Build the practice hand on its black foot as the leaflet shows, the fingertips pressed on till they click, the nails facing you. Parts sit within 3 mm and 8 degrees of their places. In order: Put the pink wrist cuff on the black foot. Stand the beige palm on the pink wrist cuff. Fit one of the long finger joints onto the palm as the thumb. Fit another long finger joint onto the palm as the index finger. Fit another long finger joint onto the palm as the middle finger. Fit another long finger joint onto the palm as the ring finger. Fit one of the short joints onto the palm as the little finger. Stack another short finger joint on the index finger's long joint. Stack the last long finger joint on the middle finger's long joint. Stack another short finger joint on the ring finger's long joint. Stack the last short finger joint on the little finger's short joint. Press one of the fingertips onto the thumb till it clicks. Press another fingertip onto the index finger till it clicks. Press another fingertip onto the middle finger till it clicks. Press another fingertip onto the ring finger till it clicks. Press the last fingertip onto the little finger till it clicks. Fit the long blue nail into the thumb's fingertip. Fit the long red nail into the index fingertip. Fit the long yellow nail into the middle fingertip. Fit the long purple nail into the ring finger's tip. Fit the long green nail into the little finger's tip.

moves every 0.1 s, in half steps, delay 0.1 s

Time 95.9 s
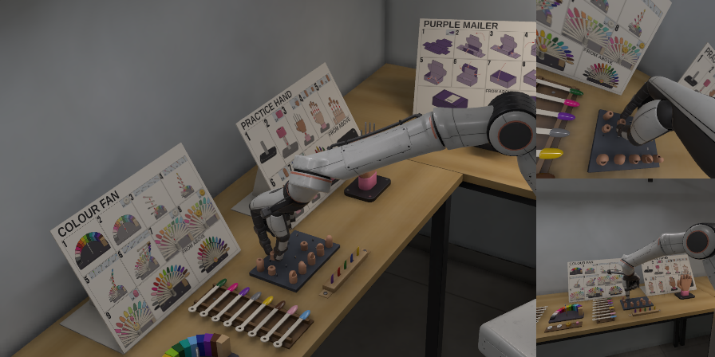C531 R488788649501600500440500580003t521547676i523580678m509562597r486557587l470557578e609692608

R543422551498492500500t502505499i500495499m500501496r500501497
R549428562498490500500t502506498m500501498r499502499
R553434567500492500500t502507498i501493498r499502499
R554440571500492500500t502508498i502492497m500500499r499502498l500501499
R556444571500490500500t502509498i502490497m500500498
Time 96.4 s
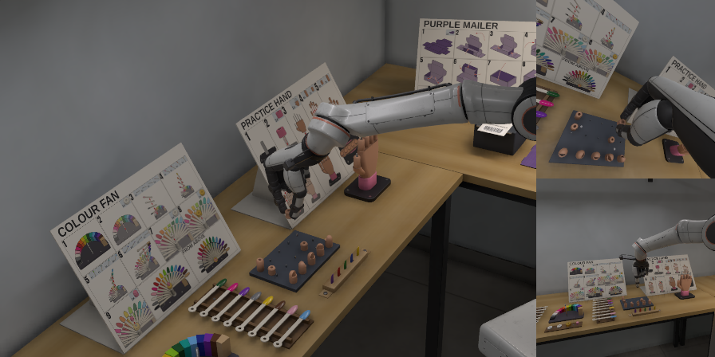C531 R499768663500600500434500575004t521547676i523581679m509563592r486559583l470558575e622686610

R560450574500490498500t502510498i501490497m500501497r500502497l500501498
R561452578500490498500t502511497
R561456578500490500500
R563458578500490500500
R563462580500490500500
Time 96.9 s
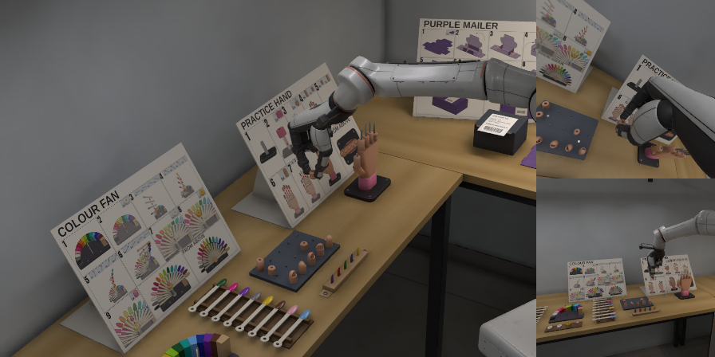C531 R517754686501600500426501568004t521547676i523580679m509564590r486561580l469559572e633683614

R563464580500490500500
R563468578500492498500
R565470581502492498500
R566476583502492500500
R567480581500492500500
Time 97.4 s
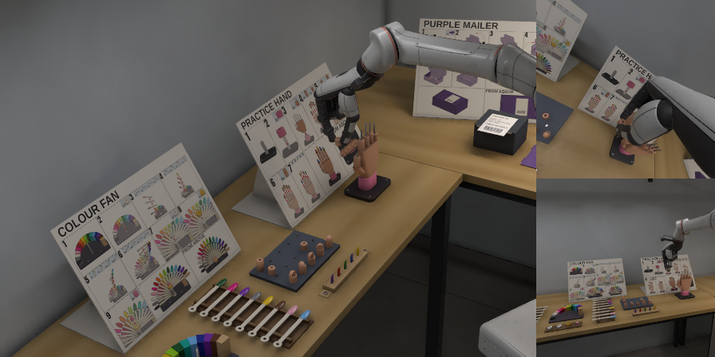C531 R534745708501600500420501561004t521547676i523581679m509564590r486561580l469559572e635684619

R560488574500492500500
R549498562500494500500
R534510542
R516520517
R506516503
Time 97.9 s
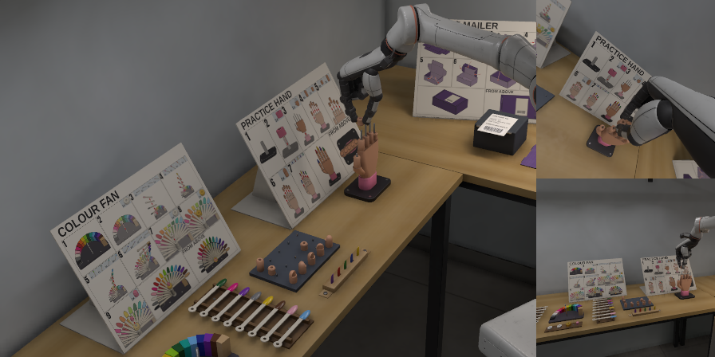C531 R546744724500600499417501556004t521547676i523581679m509564590r486561580l469559572e635685626

R502504498t501508498i501491497m500500499
Rt501505499i501494498
Rt501504499i501495498m500499502r500499502l501499502
Rm500498504r500499503l501499503
R502498498500498500500r500499503
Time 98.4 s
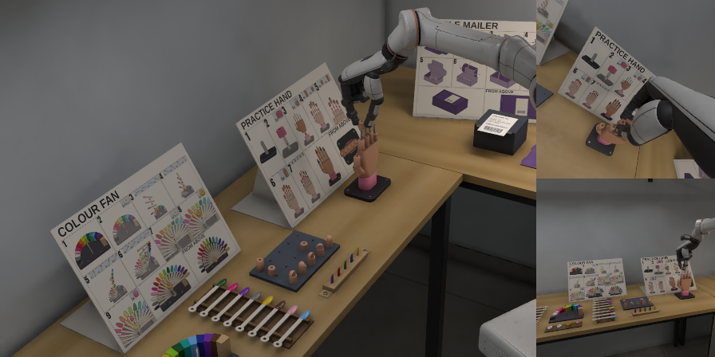C531 R546747724501600500417501557005t521546677i523580678m509564589r486561580l469559573e636685626

Rm500499503l501499502
hold
hold
R500500500
R500504500
R500512498
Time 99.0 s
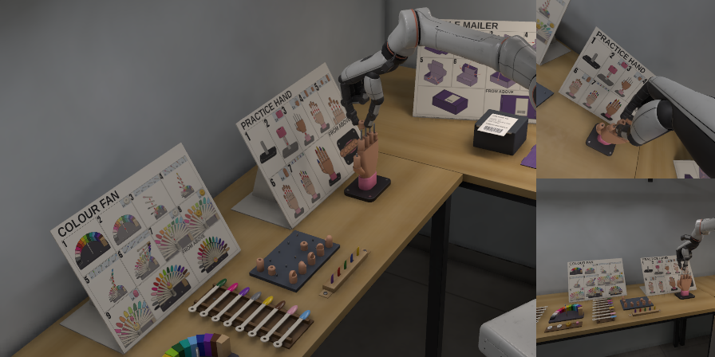C531 R546747724501600500417501556004t521546676i523581678m509562594r486559583l470557576e635686626

R500518498502500502500
R502524498
R502528498
R502524498
R502516498
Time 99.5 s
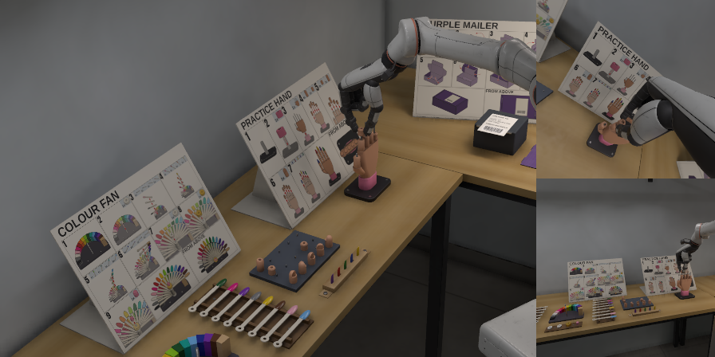C531 R546753724500600500417500556004t521546676i523581678m509562594r486559583l470557576e636685626

R502506498
hold
hold
Rt501503499i500498499
Rt501500500i500499500
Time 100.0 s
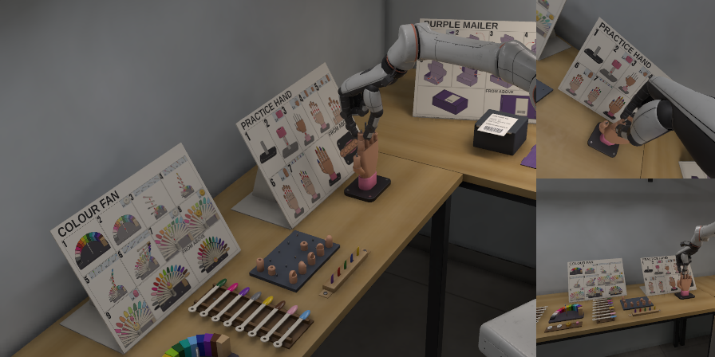C531 R546755724500600500417500556004t521546676i523581678m509562594r486559583l470557576e636685626

Rt500499500i500501500
R502496498t500498500i500502500
Rt500498500i500502500
R502494498t500497500i500503500
R499480496t500492500i499511500m500500503r500499503l500499502
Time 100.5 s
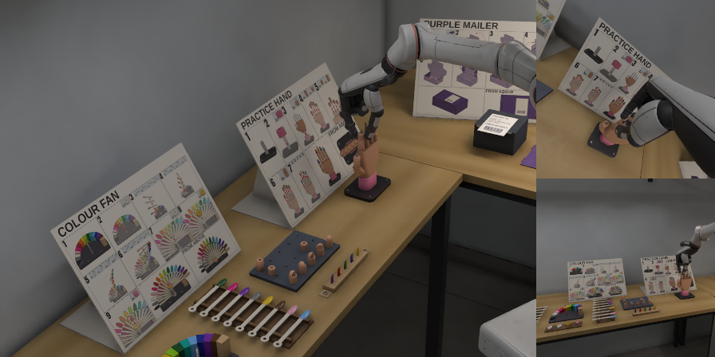C531 R546755724500600500417500556008t521544676i523583678m509562594r486559583l470557576e636685626

R492466487500504500500t500490500i498514500r500498507
R473472464500510500500t500494500m500500503l500499502
R455486439500514500500m499500503r500499506l500500502
R441498422500516498500t500501500m499500503l500500502
R438504418500520498500m500500503r500500503l500500502
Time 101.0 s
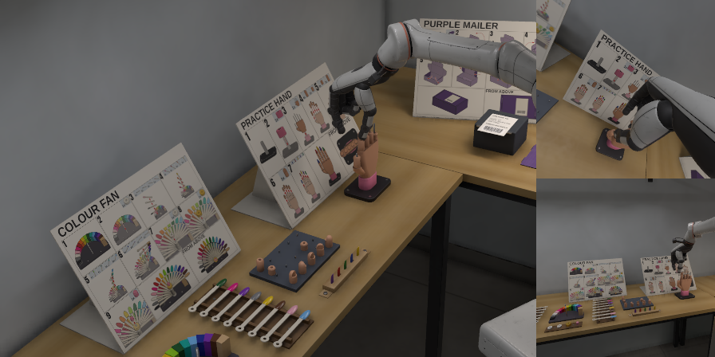C531 R538750715500600500422500562024t521535677i521597678m509562599r486557591l469556579e636684622

R436510417500522500500m500500503l501500502
R436514417500522500500m500500503l501500502
R437516420500524500500m500500503l501500502
R437518420500524500500m500500503l500500503
R437520420500524500500m500500503
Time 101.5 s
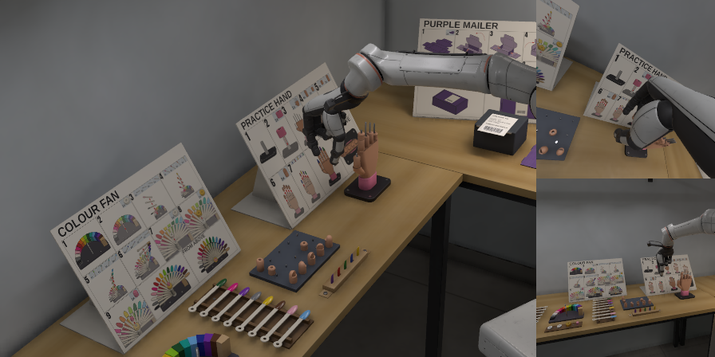C531 R520754693501600500437500578023t521536677i521598678m509562603r486557594l470556582e632684615

R437524420500526500500
R439528420500526500500l501499501
R441526422500524500500
R441530422498524500500
R441534422498524500500
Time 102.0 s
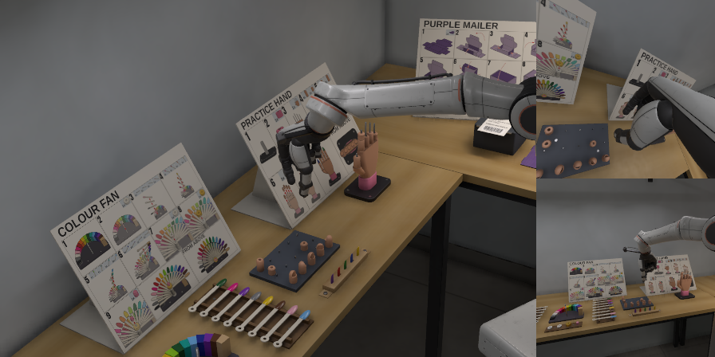C531 R503761671501600501458500591023t521536677i521598678m509562605r486557594l470555584e620687611

R441538422500524500500
R442542427500522500500
R444550429500522500500
R447556433498520500500
R460560445498516500500
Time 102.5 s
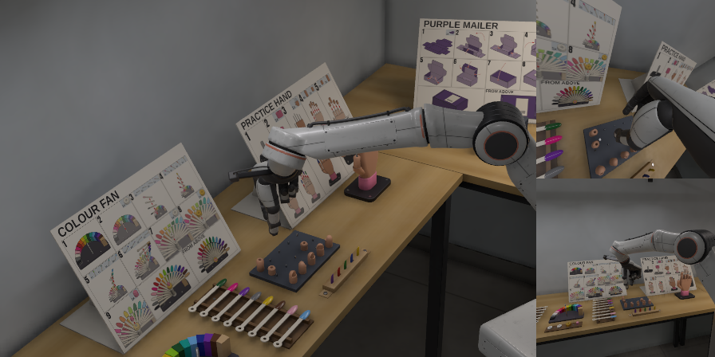C531 R486773651501600501480500598023t521536677i521598678m509562605r486557594l470555584e601697607

R473560464500514500500
R485550480
R495534491500504502500
R502516498
hold
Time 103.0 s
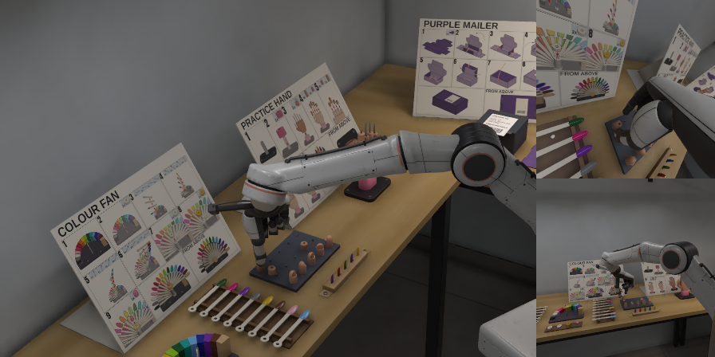C531 R480787644501600501490500599023t521536677i521598678m509562605r486557594l470555584e590706604

hold
hold
hold
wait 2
R502506500t500505500i500493500
R502514500498500500500
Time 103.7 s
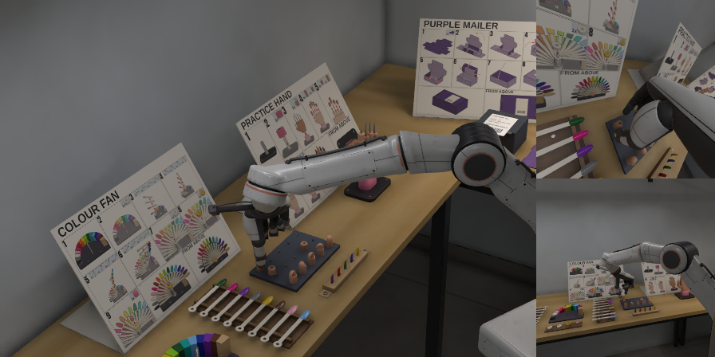C531 R480787644501600500489500599023t521536677i521598678m509562605r486557594l470555584e591706604

R504520501i500493499
R502518502t500504500i501493499
R502512500t500504500i501494500
R502506500t500504500
Rt500504500i500496500
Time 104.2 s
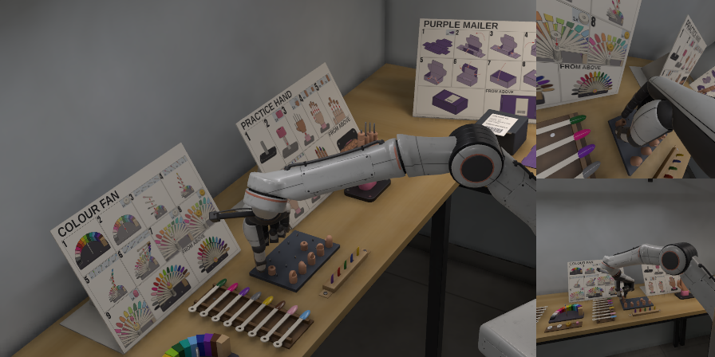C531 R480792644501600499489501599009t521544677i522586678m509562605r486557594l470555584e590707604

Rt500504500i500494500
R502498498t500504500
Rt500501500i500499500
Rt500504498i500497498m500500499r500500499l500500499
Rt501508497i501493497m500500496r500500496l500501497
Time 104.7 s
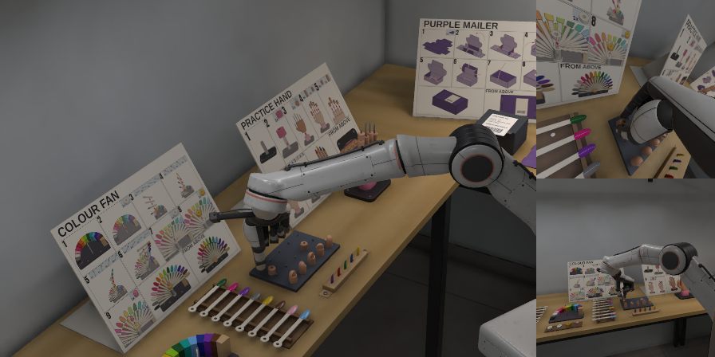C531 R480792644501600500489501599005t521546677i522583679m509562605r486557594l470555584e590707604

R502496500t501510497i502490497m500499495l501500496
R502482500m500500495r500500496l501501496
R504466503500498500500m500500495r500500496l501501496
R511444510500492500500i501492497m500500496r500500496
R519428521500488500500m500500496r500501496l500501497
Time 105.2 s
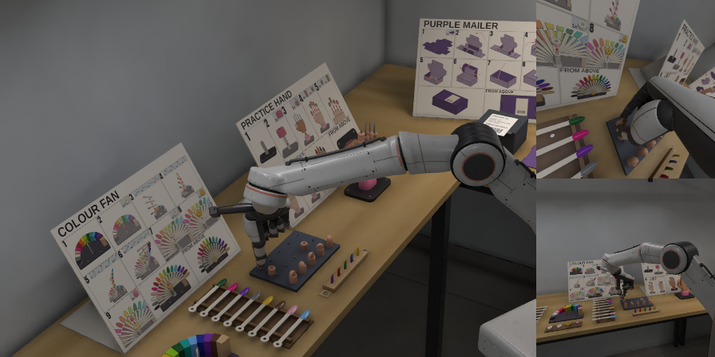C531 R481787645501600500488501599004t521547676i523581678m509562598r486557588l470557579e590706604

R533418537500484500500m500500496r500501496l500501497
R545420551500482500500
R553426563500482500500m500500496r499501496l500501497
R557432567500480500500t502509498m500500496l500501497
R558440569500478500500
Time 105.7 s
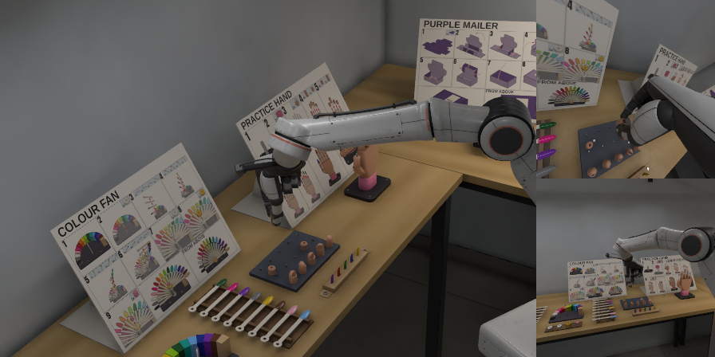C531 R491767657501600500472501596004t521547676i523581678m509562593r486558582l469558574e604695608

R562444574500478500500m500501497r500502498
R564450574500478502500
R563452576500478502500
R563454576500478500500
R563458576500478500500
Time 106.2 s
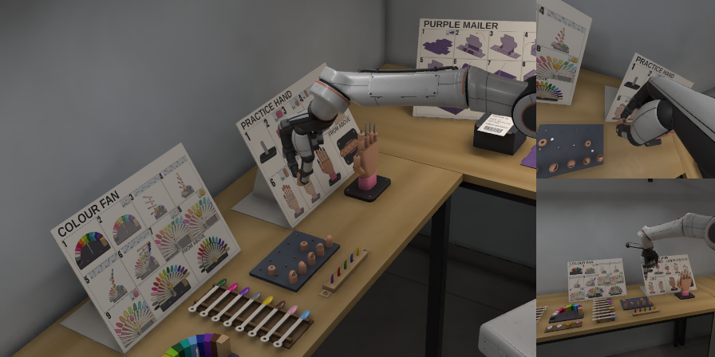C531 R508754678501600499452501588004t521547676i523581678m510563589r486560580l469559573e622686612

R565462579502476500500
R567464579502476502500
R567466577500478502500
R567466579500478500500
R567470581502480500500
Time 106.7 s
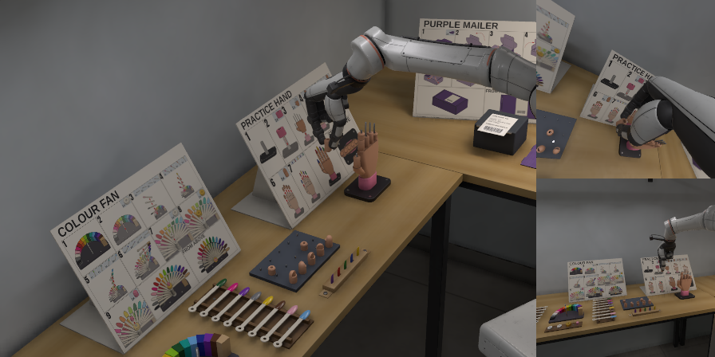C531 R525744699501600499433501574004t521547676i523581678m510563589r486560580l469559573e632684615

R569474581502480500500
R569476581500480500500t503509498m500501500r499501499l500501500
R569480581500482500500
R562490572500484500500
R555498563500488500500
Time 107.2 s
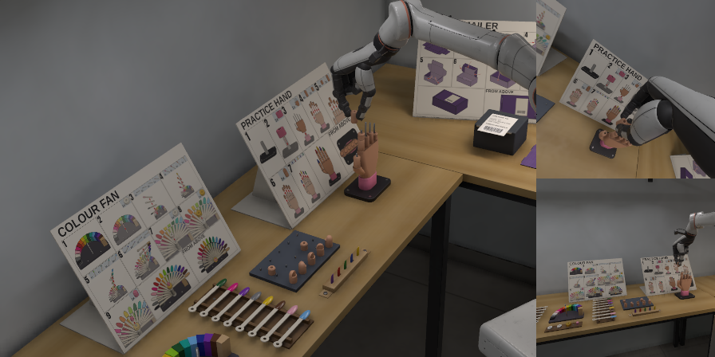C531 R543738722501600500420501560005t522547676i523582678m510564589r485561579l469560572e635685624

R536512540500492500500
R518520517
R506514503
hold
hold
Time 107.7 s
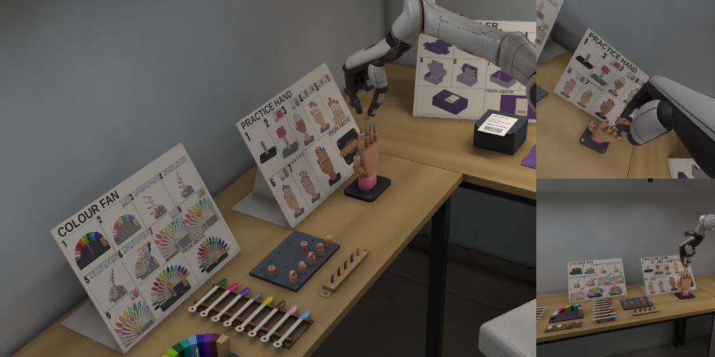C531 R549741729501600499417501556005t522547676i523582678m510564589r485561579l469560572e635687629

R500498498
hold
hold
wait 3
R502504498502500500500
R503508496
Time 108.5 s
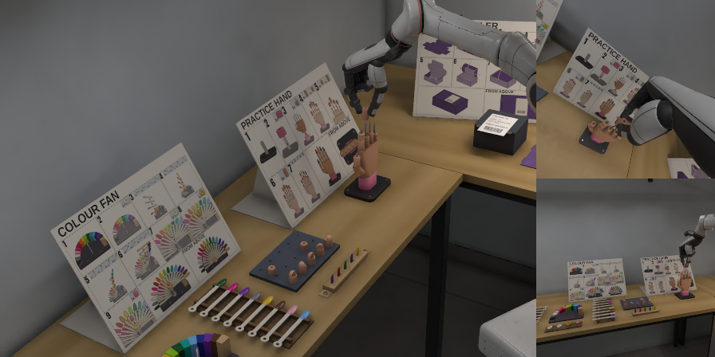C531 R549741729501600500417501556005t522547676i523582678m510564589r485561579l469560572e635687629

R503512496
R502516498
R502524498
R502530498
R502530498
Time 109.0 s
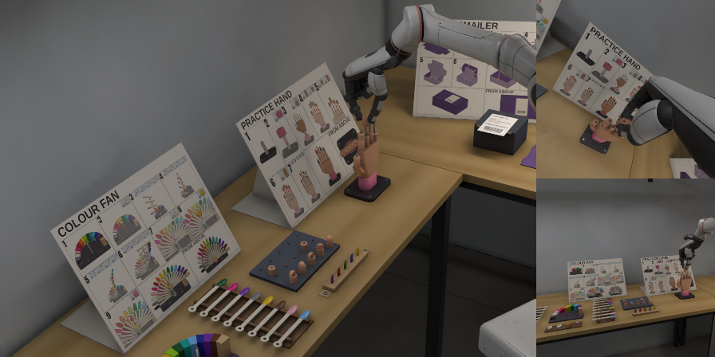C531 R549748729501600500417501556005t522547676i523582678m510564589r485561579l469560572e635686628

R502528498502500500500
R502522498
R502514498
hold
hold
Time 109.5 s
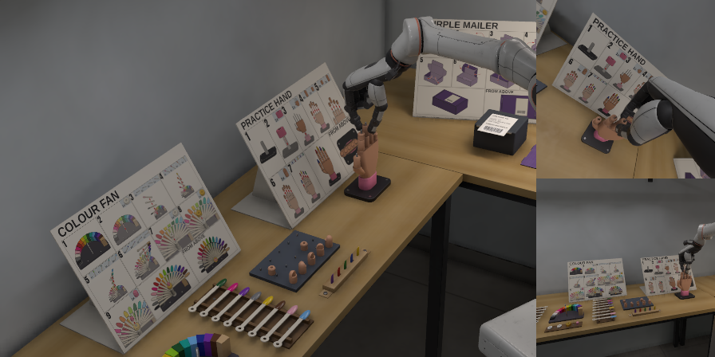C531 R549753729501600501417500556005t522547676i523582678m510564589r485561579l469560572e636686628

Rt502507498i501494498
Rt500502499i500498499
Rt500499500i500501500
Rt500499500i500501500
R502496498t500498500i500502500
R500494498t500498500i499502500
R497480493t500494500i499508500m500499502r500499502l500499502
R492466485t500490500i499512500m499501505r501496505l500500504
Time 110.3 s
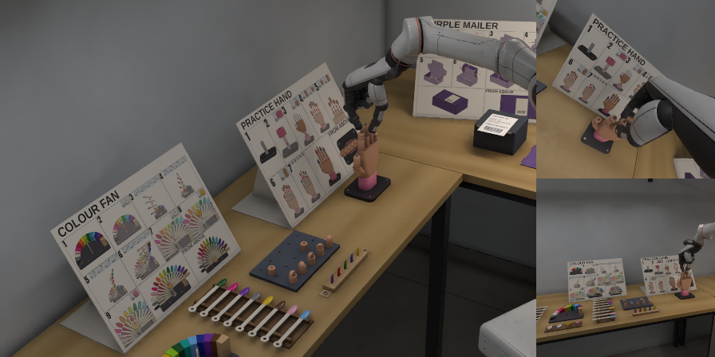C531 R549753729501600501417500556009t522544676i523584678m510564589r485561579l468560572e636686628

R474470458500504500500t500493500i499511500m499499507r500497508l501498505
R456486431500508500500m500496508l502497508
R444500417500510500500m500498509r500500504l501498505
R441506410500510500500m500500507r500500503
R441512410500510500500m500502505r500500503l500500502
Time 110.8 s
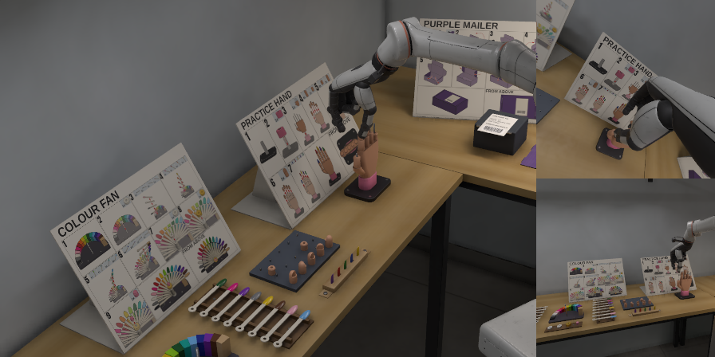C531 R538749713501600501421500561022t521536676i522597678m509561601r486557588l469557581e636684621

R443514410500510500500m500500503r500500503l500500502
R441516410500510500500m500500502r500500503
R440520412498512500500r500500503l501499502
R442522412498512500500l501499501
R442524412500512502500l501499501
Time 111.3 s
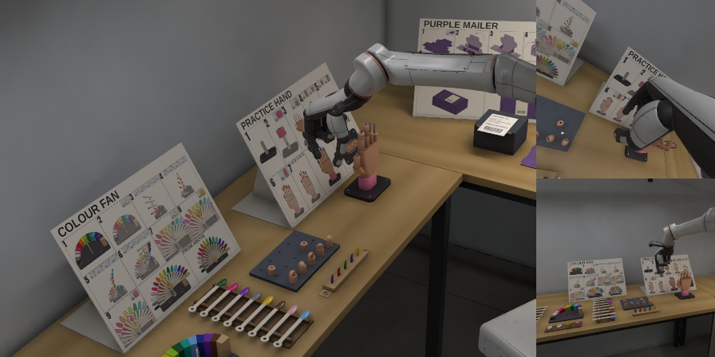C531 R521754689502600501428501570022t521536676i522597678m509562605r486557593l469556584e634683613

R442526412500512502500
R444528415498512500500
R444532415498512500500
R444534415500512502500
R446538417500510502500
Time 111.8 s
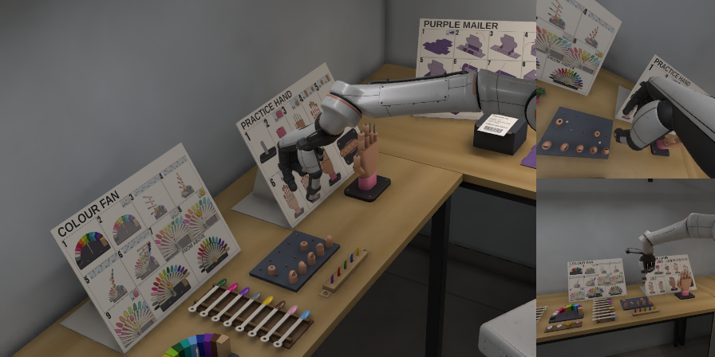C531 R505762665502600500437501578022t521536676i522597678m509562605r486557593l470556584e627684610

R446542417498510500500
R447550419498510500500
R452556426500510502500
R461564439500508502500
R472564455500506502500
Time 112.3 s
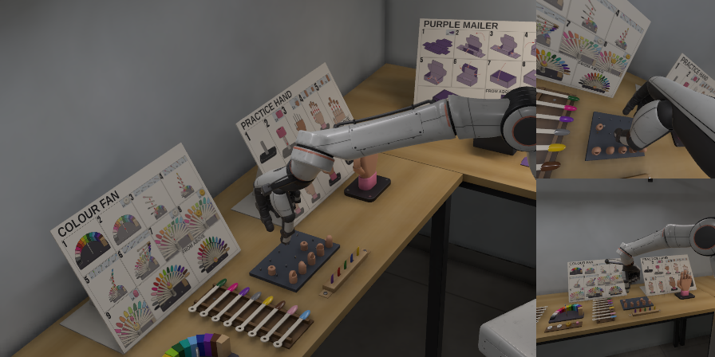C531 R490776644501600500446500584022t521536676i522597678m509562605r486557593l470556584e614689606

R485552476498504502500
R495536491
R502516500
R502502500500500500500
R502496500
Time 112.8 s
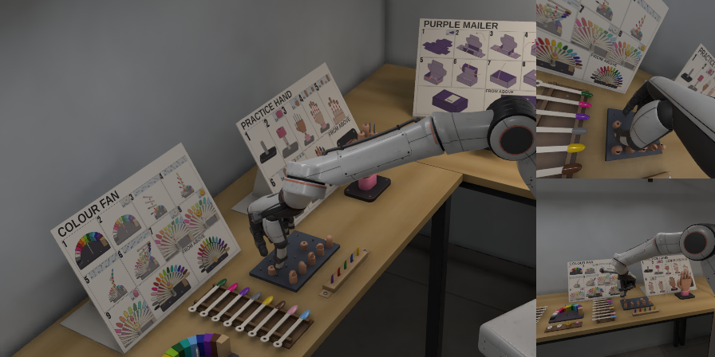C531 R487787640501600500448501585022t521536676i522597678m509562605r486557593l470556584e607693604

hold
hold
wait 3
R502510500t500504500i500496500
R502524500
R502530500i500496500
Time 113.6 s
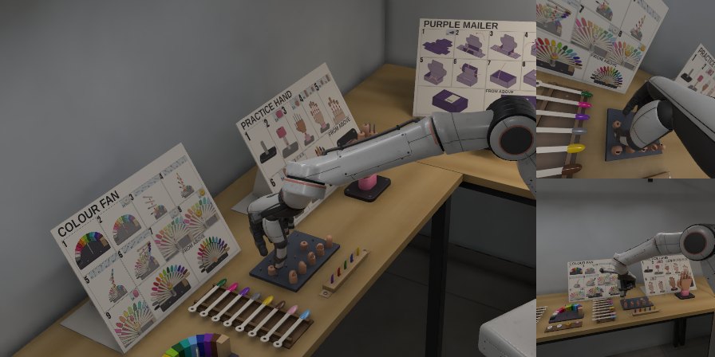C531 R487788640501600500448501585021t522537676i522597678m509562605r486557593l470556584e607693604

R502526500t500503500i500496500
R502520500500502502500t500503500i500496500
R502512500t500503500i500496500
Rt500503500i500496500
R502498500t499503500i500496500
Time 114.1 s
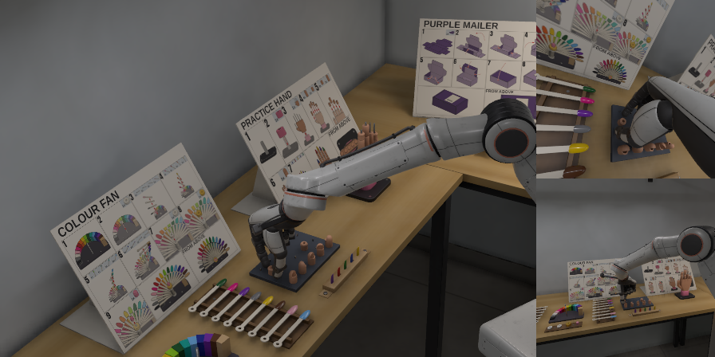C531 R487794640501600500449501586013t522542676i522590678m509562605r486557593l470556584e605694604

Rt499503500i500495500
Rt499503500i500495500
Rt500504500i500495500
Rt500499500i500495500
Ri501495500
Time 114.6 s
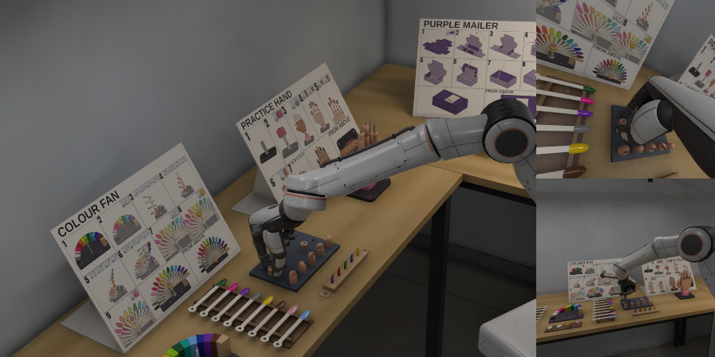C531 R487794640501600500448501586006t521546677i522584678m509562605r486557593l470556584e605694604

Rt500503499i500497499
Rt501509498i501496498m500500497r500501497l500500498
Rt501510498m500499495r500500496l501501496
Rt500505499i500498499r500500496
Rm500500495r500500496l501501496
